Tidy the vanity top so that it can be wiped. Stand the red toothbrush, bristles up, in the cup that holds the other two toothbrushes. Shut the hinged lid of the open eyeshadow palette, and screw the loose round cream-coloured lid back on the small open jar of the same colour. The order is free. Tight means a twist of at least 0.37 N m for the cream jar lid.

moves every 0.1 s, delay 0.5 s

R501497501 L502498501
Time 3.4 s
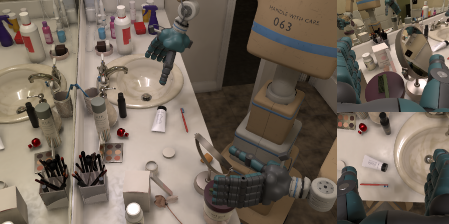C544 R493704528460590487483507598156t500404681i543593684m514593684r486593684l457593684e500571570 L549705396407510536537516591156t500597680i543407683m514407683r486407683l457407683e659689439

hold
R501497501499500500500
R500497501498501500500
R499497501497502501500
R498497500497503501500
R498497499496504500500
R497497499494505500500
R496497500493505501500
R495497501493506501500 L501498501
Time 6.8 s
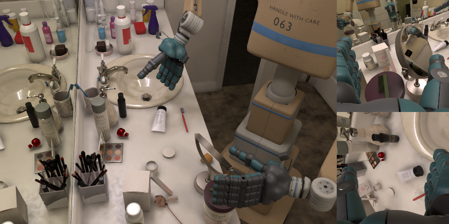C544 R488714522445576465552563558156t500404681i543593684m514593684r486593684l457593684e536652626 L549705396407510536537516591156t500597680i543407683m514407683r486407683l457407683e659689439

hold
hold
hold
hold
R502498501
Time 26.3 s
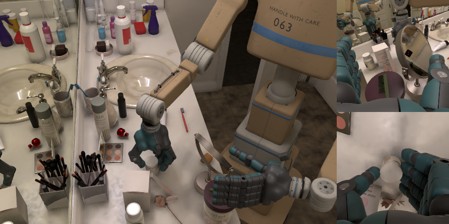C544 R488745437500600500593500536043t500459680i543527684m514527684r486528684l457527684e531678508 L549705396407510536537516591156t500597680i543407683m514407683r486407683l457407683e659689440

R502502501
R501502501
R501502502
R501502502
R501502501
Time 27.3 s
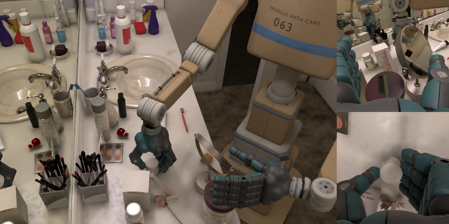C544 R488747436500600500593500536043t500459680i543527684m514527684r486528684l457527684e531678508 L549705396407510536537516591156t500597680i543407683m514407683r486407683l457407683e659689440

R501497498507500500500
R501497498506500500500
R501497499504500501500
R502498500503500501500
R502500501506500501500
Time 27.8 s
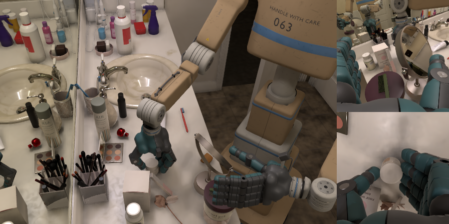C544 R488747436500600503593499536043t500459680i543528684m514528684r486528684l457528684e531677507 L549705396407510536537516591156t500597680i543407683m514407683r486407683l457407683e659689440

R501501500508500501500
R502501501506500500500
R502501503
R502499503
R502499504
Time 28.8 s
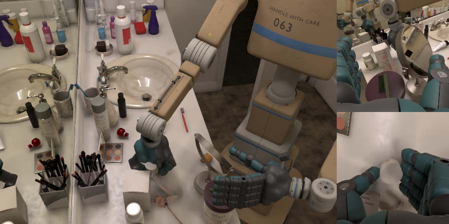C544 R488748434499598519593494535042t500459680i543528684m514528684r486528684l457527684e530663492 L549705396407510536537516591156t500597680i543407683m514407683r486407683l457407683e659690440

hold
hold
hold
hold
hold
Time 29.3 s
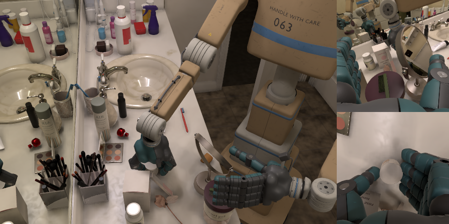C544 R488748434499598519593494535042t500459680i543527684m514527684r486528684l457527684e530663492 L549705396407510536537516591156t500597680i543407683m514407683r486407683l457407683e659689440

hold
hold
R502498505
R502498506
R502499509
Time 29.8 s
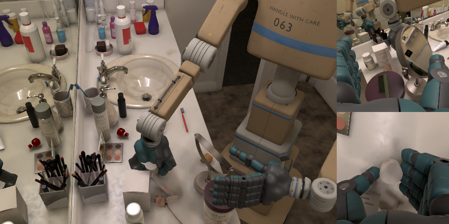C544 R488748435499598519593494535042t500459680i543527684m514527684r486528684l457527684e530663492 L549705396407510536537516591156t500597680i543407683m514407683r486407683l457407683e659689440

R502499511
R501499512t500504500m500496499r500496499
R501499512
R501499511
R501499509
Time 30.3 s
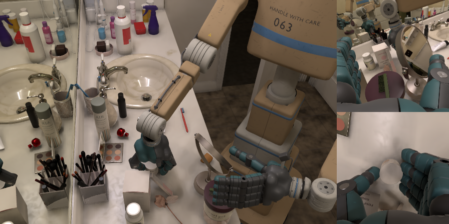C544 R488748435499598519593494535042t500459680i543527684m514527684r486527684l457527684e530664493 L549705396407510536537516591156t500597680i543407683m514407683r486407683l457407683e659689440

R501499507
hold
hold
R501499503
hold
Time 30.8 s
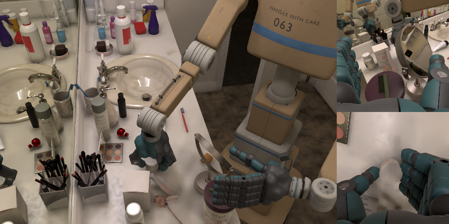C544 R488748440499598519593495535043t500459680i543527683m514527683r486527683l457527683e531670498 L549705396407510536537516591156t500597680i543407683m514407683r486407683l457407683e659689440

hold
hold
hold
hold
hold
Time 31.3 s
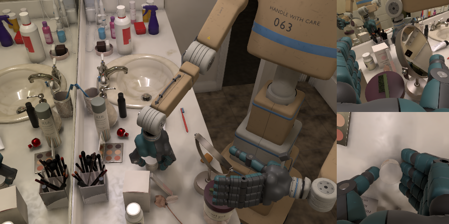C544 R488748441498598519593495535043t500459680i543527683m514527683r486527683l457527683e531671500 L549705396407510536537516591156t500597680i543407683m514407683r486407683l457407683e659689440

hold
hold
Rm500498500r500498500
R500499502t500502500i500499500m500499500r500499500l500499500
Rt500499500i500501500m500501500r500501500l500501500
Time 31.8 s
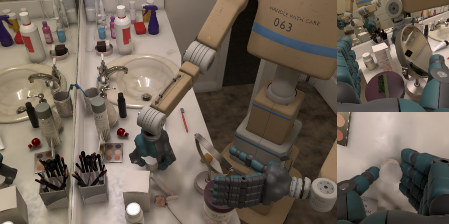C544 R488748441499598519593495535043t500459680i543527683m514527683r486527683l457527683e531671500 L549705396407510536537516591156t500597680i543407683m514407683r486407683l457407683e659689440

R500498502499500500500i500501500m500501500r500501500l500501500
R499497502496500500500t500498500i500502500m500502500r500502500l500502500
R499495503493500500500t500497500i500502500m500502500r500502500l500502500
R499494504491500499500t500495500i500505500m500505500r500505500l500505500
R499495503489500499500t500494500i500510500m500510500r500511500l500510500
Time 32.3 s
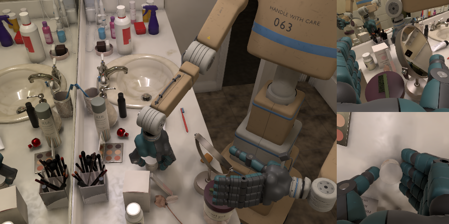C544 R487748441499598519593495535043t500459680i543527684m514527684r486527684l457527684e531671500 L549705396407510536537516591156t500597680i543407683m514407683r486407683l457407683e659689440

R499496502491500499500t500497500
R500497502494500500500t500499501
R500497501497500500500t500502501i500503500m500503500r500503500l500503500
R502499501t500504500
hold
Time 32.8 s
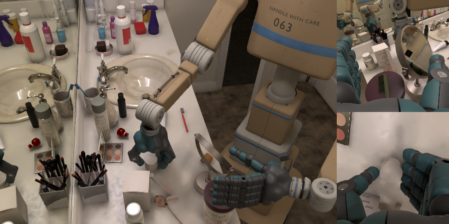C544 R487747441499600508593498536051t500455680i543532684m514532684r486532684l457532684e530676506 L549705396407510536537516591156t500597680i543407683m514407683r486407683l457407683e659689440

hold
hold
hold
hold
hold
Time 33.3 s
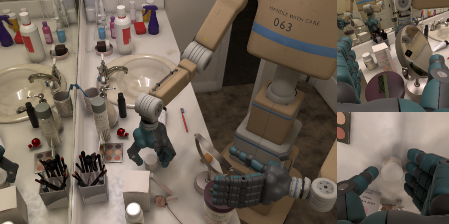C544 R486747441500600500593500536059t500455681i543540684m514540684r486540684l457540684e530680512 L549705396407510536537516591156t500597680i543407683m514407683r486407683l457407683e659689440

hold
hold
hold
Rt500504500i500495500m500495500r500495500l500495500
Rt500505500
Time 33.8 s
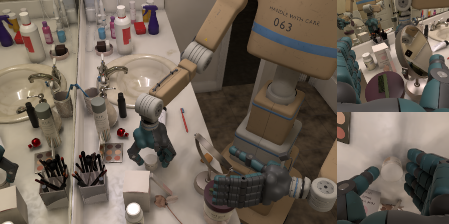C544 R486747441500600500593500536058t500456680i543540684m514540684r486540684l457540684e530680512 L549705396407510536537516591156t500597680i543407683m514407683r486407683l457407683e659689440

Ri500494500m500494500r500494500l500494500
Rt500505500i500494500m500494500r500494500l500494500
Rt500505500i500494500m500494500r500494500l500494500
Rt500505500i500494500m500494500r500494500l500494500
Rt500499500i500494500m500494500r500501500l500494500
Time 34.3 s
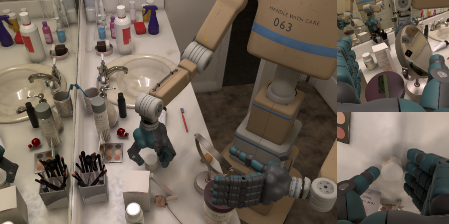C544 R486747441500600500593500536054t500458680i543538684m514538684r486538684l457538684e530680512 L549705396407510536537516591156t500597680i543407683m514407683r486407683l457407683e659689440

Ri500494500m500500499r500501500l500494500
Ri500494499l500494499
Ri500494499l500494499
hold
Rt500501500
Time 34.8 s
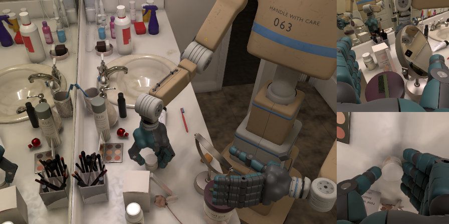C544 R486747441500600500593500536044t500461681i543531684m514531684r486531684l457530684e530680512 L549705396407510536537516591156t500597680i543407683m514407683r486407683l457407683e659689440

Rr500503500
hold
Ri500499500m500499500r500499500l500499500
Rt500511498i500496499m500496499r500496499l500496499
Rt500523493i500491497m500491497r500491497l500490497
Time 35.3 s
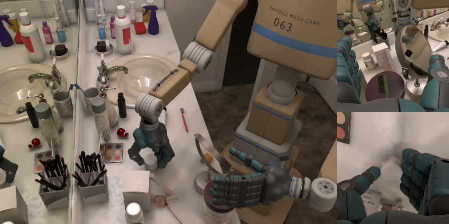C544 R486747441500600500593500536045t500459681i543529684m514529684r486529684l457529684e530680512 L549705396407510536537516591156t500597680i543407683m514407683r486407683l457407683e659689440

Rt500533489i500486496m500486496r500486496l500486496
Rm500486496r500486496
Ri500486496m500485496r500485496l500486496
R501499501
R501502501
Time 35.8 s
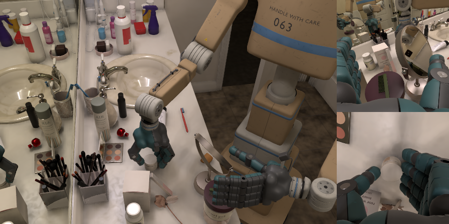C544 R486747441500600500593500536043t500460680i543529684m514529684r486529684l457529684e530680512 L549705396407510536537516591156t500597680i543407683m514407683r486407683l457407683e659689440

R501504501
R501506501
R501507501500507500500
R502507501500526500500
R502507501500542500500
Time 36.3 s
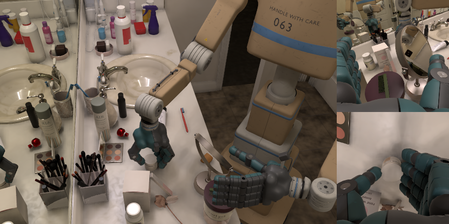C544 R486747441500600500593500536040t500462680i543528683m514528683r486528683l457528683e530680512 L549705396407510536537516591156t500597680i543407683m514407683r486407683l457407683e659689440

R501507501500548500500
R501507500500549500500
R501507501500549500500
R501507502500549500500
R501507502500548500500
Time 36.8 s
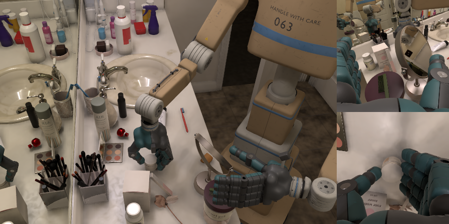C544 R486748441500600500599500512040t500462679i543528683m514528683r486528683l457528683e530679511 L549705396407510536537516591156t500597680i543407683m514407683r486407683l457407683e659689439

R500507502500548499500
R500507502500549499500
R500507503500549500500
R500507503500548500500
R500507504500548499500
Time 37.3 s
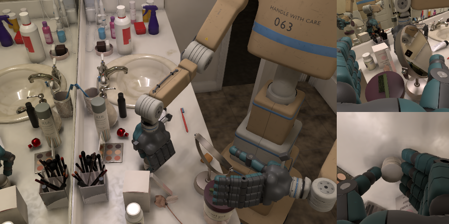C544 R486748440500600500571500429040t500462679i543528683m514528683r486528683l457528683e530679511 L549705396407510536537516591156t500597680i543407683m514407683r486407683l457407683e659689439

R500507504500549499500
R500507505500550500500
R500507505500549500500
R500507505500541499500
R500506505500522499500
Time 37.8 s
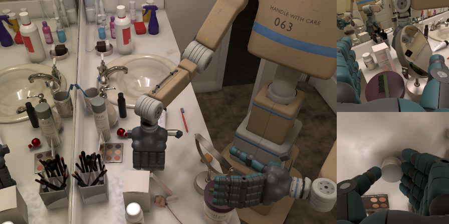C544 R486748439500600500490500401040t500462679i543528683m514528683r486528683l457528683e530678510 L549705396407510536537516591156t500597680i543407683m514407683r486407683l457407683e659689439

hold
R502507505501501500500
R502507505501501500500
hold
hold
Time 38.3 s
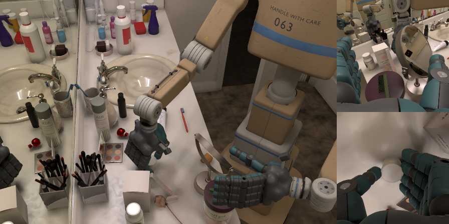C544 R485748439500600500420500439040t500462679i543528683m514528683r486528683l457528683e529678510 L549705396407510536537516591156t500597680i543407683m514407683r486407683l457407683e659689439

hold
hold
hold
R501497505 L504492504496501503500t500499500i500501500m500501500r500501500l500501500
R501487504 L510485508491502506500t500493500i500507500m500507500r500507500l500507500
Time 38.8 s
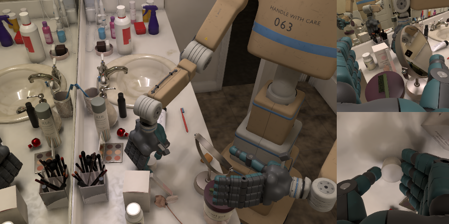C544 R485748439500600500419499441040t500462679i543528683m514528683r486528683l457528683e529678510 L549705396407510536537516591156t500597680i543407683m514407683r486407683l457407683e659689440

R501471502 L516477512485503510500t500488500i500512500m500512500r500512500l500512500
R502458501 L521471515481504513500t500489500i500512500m500512500r500512500l500512500
R503453501 L523468515480504515500t500490500i500511500m500511500r500511500l500511500
R504454500499500499500 L522469515481504515500t500490499i500511500m500511500r500511500l500511500
R508453500497499498500 L521470514481503515500t500490500i500511500m500511500r500511500l500511500
